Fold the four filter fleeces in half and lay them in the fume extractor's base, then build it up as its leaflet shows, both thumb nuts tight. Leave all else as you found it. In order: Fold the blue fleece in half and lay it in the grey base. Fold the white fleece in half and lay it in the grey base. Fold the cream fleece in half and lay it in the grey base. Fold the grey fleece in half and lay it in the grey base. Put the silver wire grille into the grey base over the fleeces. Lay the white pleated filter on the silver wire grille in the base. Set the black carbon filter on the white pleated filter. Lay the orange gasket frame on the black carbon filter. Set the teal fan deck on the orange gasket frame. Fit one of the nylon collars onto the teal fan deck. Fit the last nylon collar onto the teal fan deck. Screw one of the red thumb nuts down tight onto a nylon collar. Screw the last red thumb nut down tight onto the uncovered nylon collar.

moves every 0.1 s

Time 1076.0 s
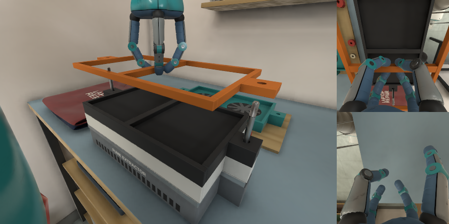C527 R579506260500600500599500510020t500480623i575500622m500514624r468500623e615467199 L497514321500600500509500400017t500515623i515500623m500484623r484500623e429455346 E547527

L498501498
hold
hold
L500498500
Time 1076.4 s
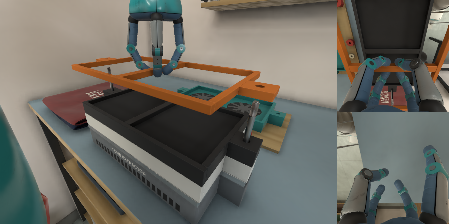C527 R579506260500600500599500510020t500480623i575500622m500514624r468500623e615467199 L496515321500600500509500400017t500515623i515500623m500484623r484500623e429455346 E547527

hold
L500500500
L500502500
L500504500e502498500
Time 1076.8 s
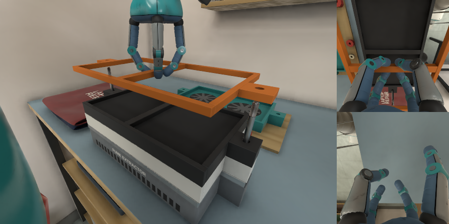C527 R579506260500600500599500510020t500480623i575500622m500514624r468500623e615467199 L496516321500600500509500400017t500515623i515500623m500484623r484500623e429455346 E547527

L500504499e500499501
L500503499e500501501
L499503499
L499502500
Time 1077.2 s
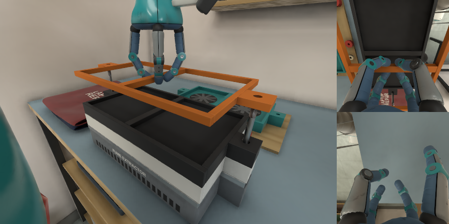C527 R579507260500600500599500510020t500480623i575500622m500514624r468500623e615467199 L496518321500600500509500400017t500515623i515500623m500484623r484500623e429456346 E547527

L499502499
L500503499
L500504499
L499504500
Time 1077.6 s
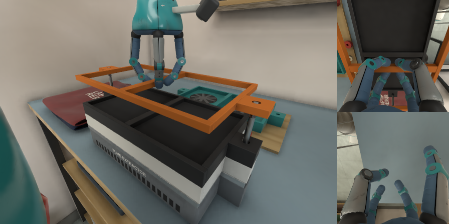C527 R579506260500600500599500510020t500480623i575500622m500514624r468500623e615467199 L497520321500600500509500400017t500515623i515500623m500484623r484500623e430457347 E547527

L499503500
L499503499
L500504499
L500504499
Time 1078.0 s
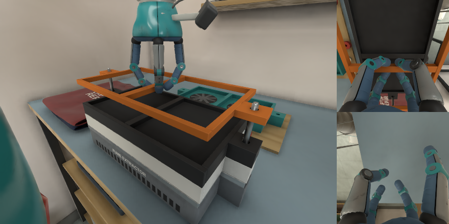C527 R579506260500600500599500510020t500480623i575500622m500514624r468500623e615467199 L497522321500600500509500400017t500515623i515500623m500484623r484500623e430458347 E547527

L499504499
L499504499
L499504500
L499504500
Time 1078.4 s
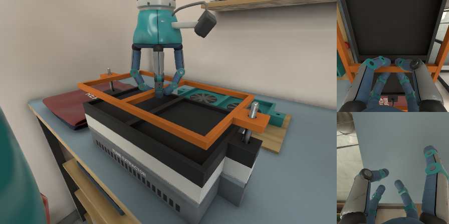C527 R579506260500600500599500510020t500480623i575500622m500514624r468500623e615467199 L497525321500600500509500400017t500515623i515500623m500484623r484500623e430459347 E547527

L499504499
L500504499
L500504499
L499504500
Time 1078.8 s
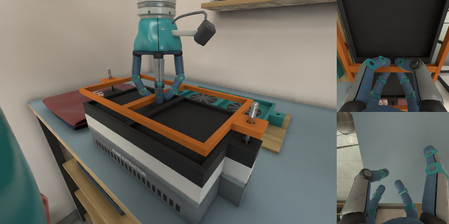C527 R579506260500600500599500510020t500480623i575500622m500514624r468500623e615467199 L497527321500600500509500400017t500515623i515500623m500484623r484500623e431460348 E547527

L499504500
L500504499
L500504499
L499504499
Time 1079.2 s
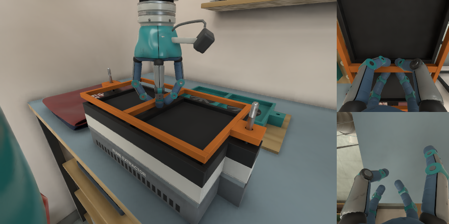C527 R579506260500600500599500510020t500480623i575500622m500514624r468500623e615467199 L497529321500600500509500400017t500515623i515500623m500484623r484500623e431461348 E547527

L499503500
L499503500
L500504499
L499504499
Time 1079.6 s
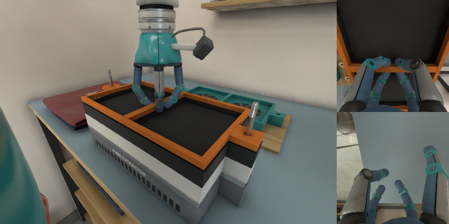C527 R579506260500600500599500510020t500480623i575500622m500514624r468500623e615467199 L497532321500600500509500400017t500515623i515500622m500484623r483500623e431462348 E547527

L499504499
L499498499t500487493i484499492m500518491
hold
hold
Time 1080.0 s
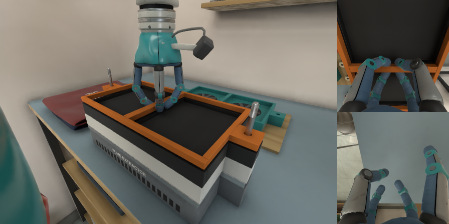C527 R579507260500600500599500510020t500480623i575500622m500514624r468500623e615467199 L497532321500600500509500400017t500515623i515500623m500484623r484500623e431462348 E547527

hold
hold
hold
L499499500t500493497i491500496m500510496r509500496
Lt500501500i499500500m500501500r501500500
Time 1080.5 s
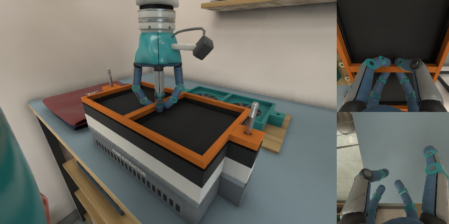C527 R579506260500600500599500510020t500480623i575500622m500514624r468500623e615467199 L497532321500600500509500400018t500515623i515500623m500483624r483500623e431463348 E547527

Lt500502500i502500500m500499500r499500500
Lt500503500i503500500m500498500r498500500
L500499500t500503499i504500499m500497499r497500499
Lt500508499i508500499m500492499r492500499
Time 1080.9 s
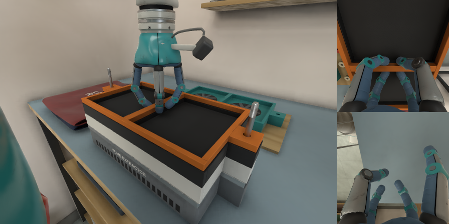C527 R579506260500600500599500510020t500480623i575500622m500514624r468500623e615467199 L497532321500600500509500400025t500519623i519500623m500481624r480500623e431463348 E547527

Lt500512500i512500500m500488499r487500500
Lt500509500i510500501m500491500r491500500
Li506500500m500495500r496500500
Li502500500m500499500
Lr501500500
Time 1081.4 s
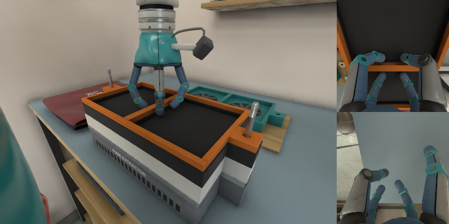C527 R579506260500600500599500510020t500480623i575500622m500514624r468500623e615467199 L497532321500600500509500400044t500529623i529500623m500471623r472500623e431463348 E547527

hold
L499498499
hold
L500497500
L500494500
L500491500
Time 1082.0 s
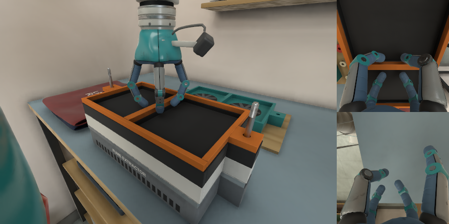C527 R579506260500600500599500510020t500480623i575500622m500514624r468500623e615467199 L497530321500600500509500400044t500529623i529500623m500471623r472500623e431462348 E547527

L501487501
L502488502
hold
L500498500
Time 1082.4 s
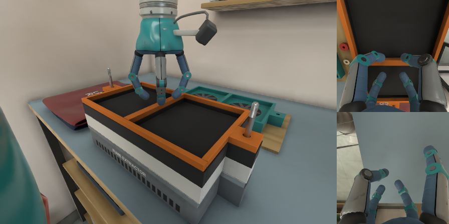C527 R579506260500600500599500510020t500480623i575500622m500514624r468500623e615467199 L497527322500600500509500400044t500529623i529500623m500471623r472500623e431460348 E547527

hold
hold
L507496508
L515493517
L520492522
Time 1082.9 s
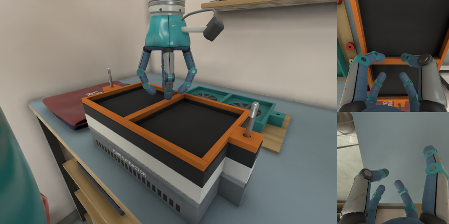C527 R579506260500600500599500510020t500480623i575500622m500514624r468500623e616467199 L502525327500600500509500400044t500529623i529500623m500471623r472500623e433461348 E547527

L523494525500501499500
L525497527
L526501528
L528505529e524505503
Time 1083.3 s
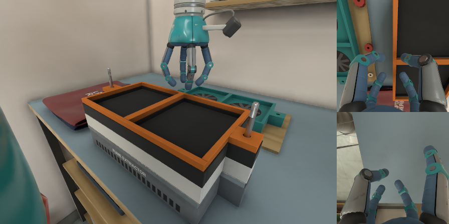C527 R579506260500600500599500510020t500480623i575500622m500514624r468500623e616467199 L513525339500600499508499400044t500529623i529500623m500471623r472500623e440463350 E547527

L529508530501501500500
L530508531
L530509531
L530509531
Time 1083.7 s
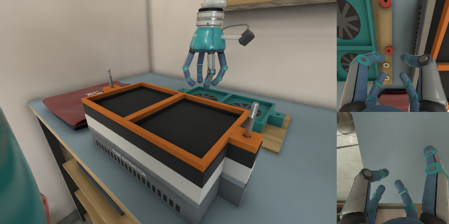C527 R579507260500600500599500510020t500480623i575500622m500514624r468500623e615467199 L526529352500600499507499400044t500529623i529500623m500471623r472500623e453467350 E547527

L529509530
L528510530
L527511529
L524514526
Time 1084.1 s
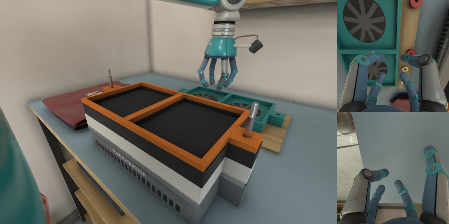C527 R579507260500600500599500510020t500480623i575500622m500514624r468500623e615467199 L539535365500600499507499400044t500529623i529500623m500471623r472500623e467472348 E547527

L520516522
L517518520
L516519520
L514519517
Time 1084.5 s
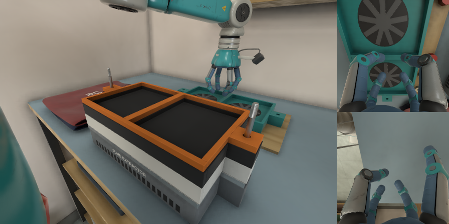C527 R579507260500600500599500510020t500480623i575500622m500514624r468500623e615467199 L546542373500600499507499400044t500529623i529500623m500471623r472500623e480478344 E547527

L511518513
L506513507
L502508503
L500503501
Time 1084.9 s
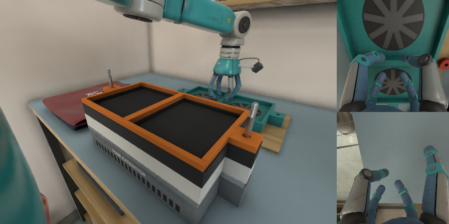C527 R579507260500600500599500510020t500480623i575500622m500514624r468500623e615467199 L549549377500600499507499400044t500529623i529500623m500471623r472500623e488483339 E547527

hold
hold
L499499499
L499501499
L499502499500501500500
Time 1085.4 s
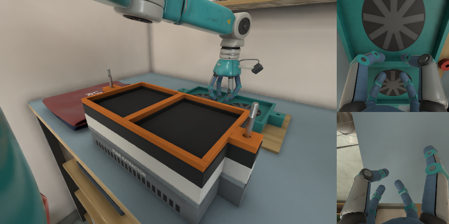C527 R579507260500600500599500510020t500480623i575500622m500514624r468500623e615467199 L549550377500600500508500400044t500529623i529500623m500471623r472500623e488484339 E547527

L500503498
L500504498
L499504499
L499503500
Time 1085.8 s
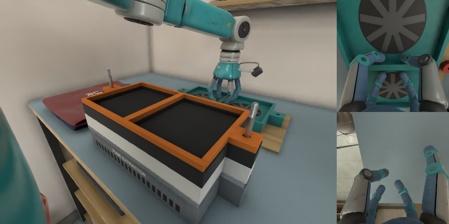C527 R579507260500600500599500510020t500480623i575500622m500514624r468500623e615467199 L549551376500600499507499400044t500529623i529500623m500471623r472500623e489485338 E547527

L499502500
L499501499
hold
hold
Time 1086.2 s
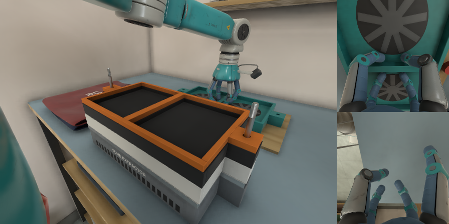C527 R579507260500600500599500510020t500480623i575500622m500514624r468500623e615467199 L549553376500600499507499400044t500529623i529500623m500471623r472500623e489485338 E547527

hold
Lt500495500i496500500m500505500r504500500
hold
Li496500500r504500500
Lt500495500i496500500m500505500r505500500
Lt500496500i496500500m500505500
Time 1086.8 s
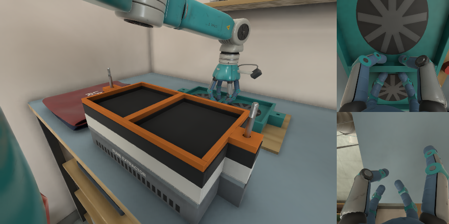C527 R579507260500600500599500510020t500480623i575500622m500514624r468500623e615467199 L549553377500600499507499400034t500524623i525500623m500476623r475500623e489485338 E547527

Lt500496500i496500500m500505500r504500500
Lt500495500i496500500m500505500r505500500
Li496500500m500505500
Lt500495500i496500500m500505500r505500500
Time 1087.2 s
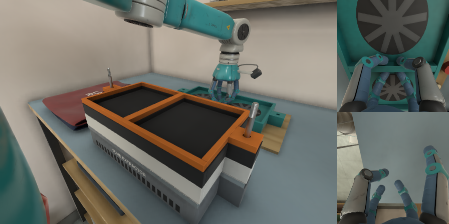C527 R579507260500600500599500510020t500480623i575500622m500514624r468500623e615467199 L549553376500600499507499400023t500519623i520500623m500482623r481500623e489485338 E547527

Lt500501500i496500500m500505500r505500500
Li495500500m500500499r505500500
Lt500495498i496500498m500506497r505500498
L500499499t500487494i486500493m500515492r514500492
Lt500480490i477500486m500525486r523500486
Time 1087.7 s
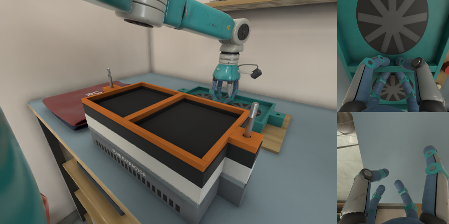C527 R579507260500600500599500510020t500480623i575500622m500514624r468500623e615467199 L549553376500600499507499400018t500517623i517500622m500484623r485500623e489485338 E547527

Lt500480489i475500484m500527483r525500483
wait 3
L500496499
L500494499
L499491500
L499488500
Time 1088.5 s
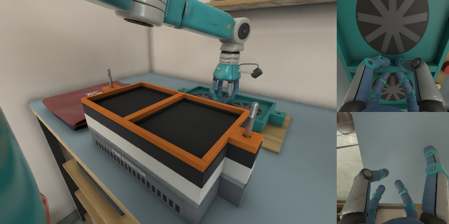C527 R579507260500600500599500510020t500480623i575500622m500514624r468500623e615467199 L549552376500600499507499400017t500516623i516500622m500485622r485500622e489485338 E547527

L499486499
L499484499
L499483500
L500482499
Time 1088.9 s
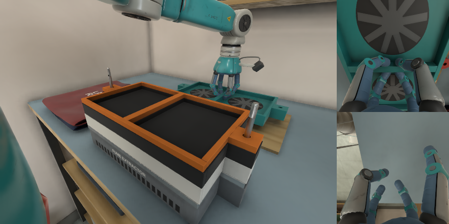C527 R579507260500600500599500510020t500480623i575500622m500514624r468500623e615467199 L549548376500600499507499400017t500516623i516500622m500485622r485500622e487482339 E547527

L500483499
L499486499
L499491499
L499494499
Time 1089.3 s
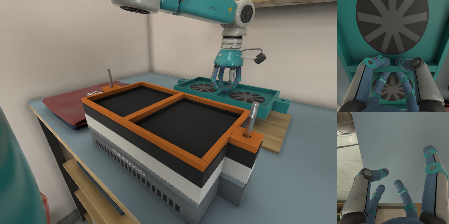C527 R579507260500600500599500510020t500480623i575500622m500514624r468500623e615467199 L549542376500600499507499400017t500516623i516500622m500485622r485500622e487480340 E547527

hold
hold
L499492499
L499486498
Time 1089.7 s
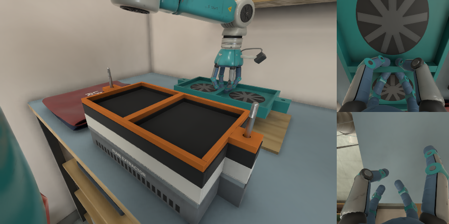C527 R579507260500600500599500510020t500480623i575500622m500514624r468500623e615467199 L549542376500600499507499400017t500516623i516500622m500485622r485500622e486479340 E547527

L498479497
L496475497
L496474497
L496473497
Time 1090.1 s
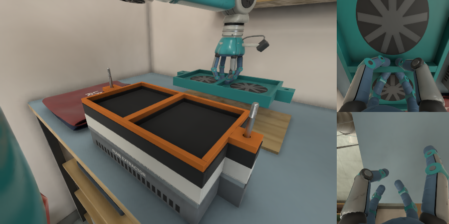C527 R579507260500600500599500510020t500480623i575500622m500514624r468500623e615467199 L548533376500600500507500400017t500516623i516500622m500485622r485500622e483474342 E547527

L497473496500500501500
L496473496
L495474494
L492476493
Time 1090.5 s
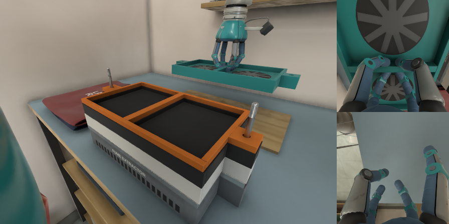C527 R579507260500600500599500510020t500480623i575500622m500514624r468500623e615467199 L546523374499600500507500400017t500516623i516500622m500485622r485500622e481469344 E547527

L489478489
L485481485500499500500
L483482483
L482483482m500525485
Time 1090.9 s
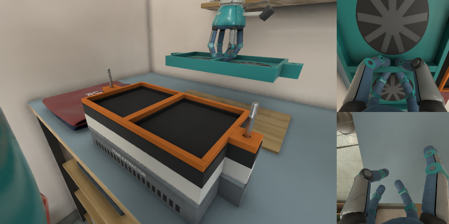C527 R579507260500600500599500510020t500480623i575500622m500514624r468500623e615467199 L541515368499600500507500400017t500516623i516500622m500485622r485500622e472464347 E547527

L482483482
L482484482
L481484481
L480486480
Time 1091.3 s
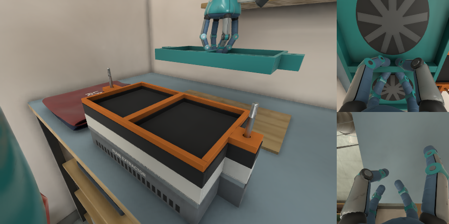C527 R579507260500600500599500510020t500480623i575500622m500514624r468500623e615467199 L534511362499600500507500400017t500516623i516500622m500485623r485500622e462461349 E547527

L480490479
L480494478e478493501
L479495478e478492500
L478495477
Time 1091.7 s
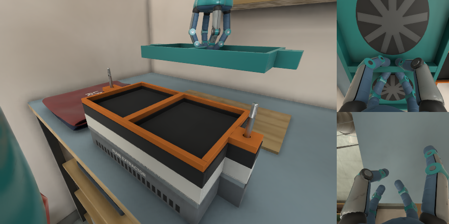C527 R579507260500600500599500510020t500480623i575500622m500514624r468500623e615467199 L524508352499600500507500400017t500516623i516500622m500485623r485500622e452458349 E547527

L478496477499499500500
L479497477
L479497477
L478496477
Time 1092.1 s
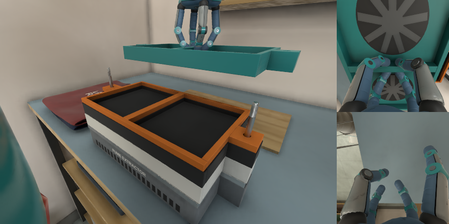C527 R579506260500600500599500510020t500480623i575500622m500514624r468500623e615467199 L515507342500600500508500400017t500516623i516500622m500485623r485500622e443456349 E547527

L478496477
L479496477
L481497479
L482498480
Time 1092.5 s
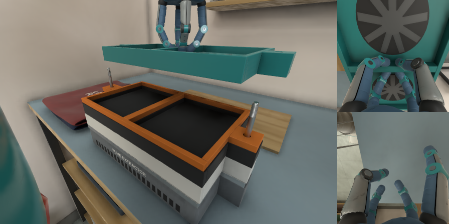C527 R579506260500600500599500510020t500480623i575500622m500514624r468500623e615467199 L506507333500600500508500400017t500515623i516500622m500485623r485500622e436454348 E547527

L483498482
L485498483
L486499483
L487500484
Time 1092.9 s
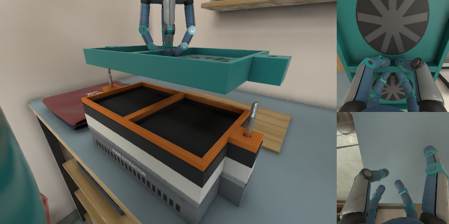C527 R579506260500600500599500510020t500480623i575500622m500514624r468500623e615467199 L500508326499600500508500400017t500516623i516500622m500485623r485500622e431454346 E547527

L489501487e493496497
L491502490e495498498
L494501494e496500499
L497501497e498501500
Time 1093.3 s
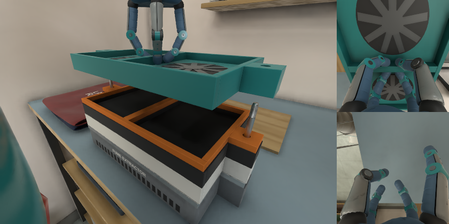C527 R579506260500600500599500510020t500480623i575500622m500514624r468500623e615467199 L496510322499600500508500400017t500516623i516500622m500485623r485500622e428453346 E547527

L499500498e500500500
Le501499500
hold
hold
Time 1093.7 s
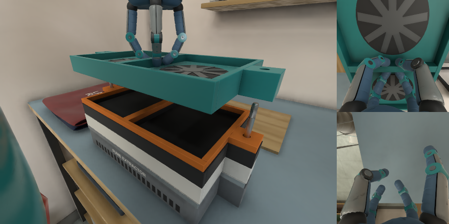C527 R579507260500600500599500510020t500480623i575500622m500514624r468500623e615467199 L496511321499600500508500400017t500516623i516500622m500485623r485500622e428453346 E547527

hold
L500499499501500500500
L500501498
L499502498
L499502499
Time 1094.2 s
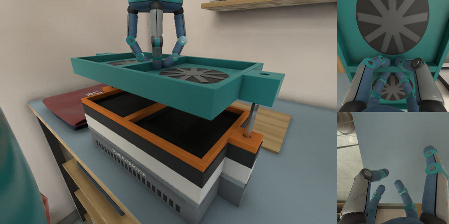C527 R579507260500600500599500510020t500480623i575500622m500514624r468500623e615467199 L496512321499600500508501400017t500515623i516500622m500485623r485500622e429454346 E547527

L499501500
L499501499
L500500499t500482490i476501485m500525484r525501484
L500501499
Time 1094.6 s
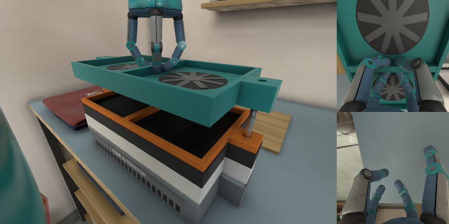C527 R579507260500600500599500510020t500480623i575500622m500514624r468500623e615467199 L496514321499600500508500400017t500516623i516500622m500485623r485500622e429454346 E547527

L499501500
L499502499
L499503499
L500503499
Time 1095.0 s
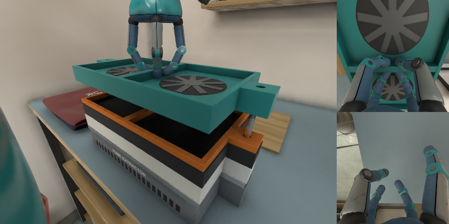C527 R579507260500600500599500510020t500480623i575500622m500514624r468500623e615467199 L496515321499600500508501400017t500516623i516500622m500485623r485500622e429455346 E547527

L500503499
L499503499
L499503499
L499503499
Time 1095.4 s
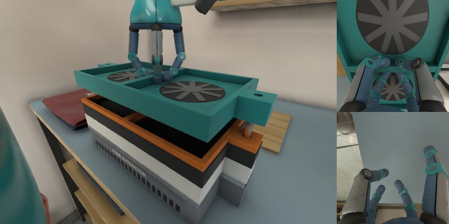C527 R579507260500600500599500510020t500480623i575500622m500514624r468500623e615467199 L496518321499600500508500400017t500516623i516500622m500485623r485500622e429456347 E547527

L499503499i476501485r525501483
L499503499
L500502499
L500502499
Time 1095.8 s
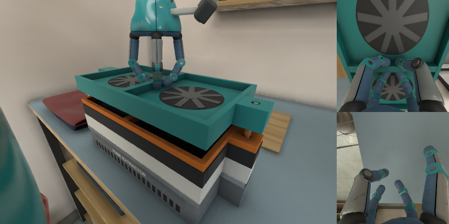C527 R579507260500600500599500510020t500480623i575500622m500514624r468500623e615467199 L496521321499600500508500400017t500516623i516500622m500485623r485500622e430458347 E547527

L500503499
L499503499
L499503499
L499503499i476501485r525501483
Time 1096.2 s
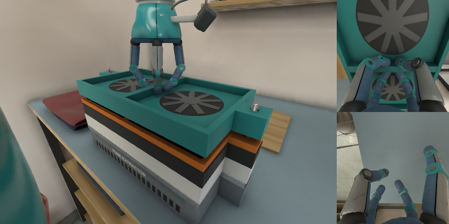C527 R579507260500600500599500510020t500480623i575500622m500514624r468500623e615467199 L496523321499600500508500400017t500516623i516500622m500485623r485500622e430459347 E547527

L499503499i476501485r525501483
L499503500i476501485r525501483
L499503499i476501485r525501483
L500502499i476501485r525501483
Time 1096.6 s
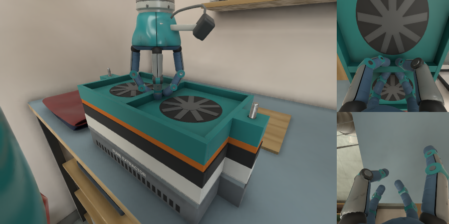C527 R579507260500600500599500510020t500480623i575500622m500514624r468500623e615467199 L496525321499600501508501400017t500516623i516500622m500485623r485500622e430460348 E547527

L499497499i476501485r525501483
Li476501485r525501483
Li476501485r525501483
Li476501485r525501483
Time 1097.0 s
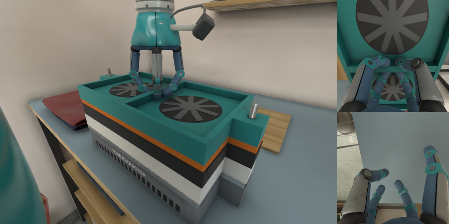C527 R579507260500600500599500510020t500480623i575500622m500514624r468500623e615467199 L496525321499600500508501400017t500516623i516500622m500485623r485500622e430460347 E547527

Li476501485r525501483
Li476501485r525501483
L500499499t500486493i481501489m500519489r519501488
Lt500495498i493500497m500507497r507500497
L500498499t500501500i501500500m500499500r499500500
Lt500502500i502500500m500498500r498500500
Lt500503500i503500500m500497500r497500500
Lt500504500i504500500m500496500r496500500
Lt500511500i511500500m500488500r489500500
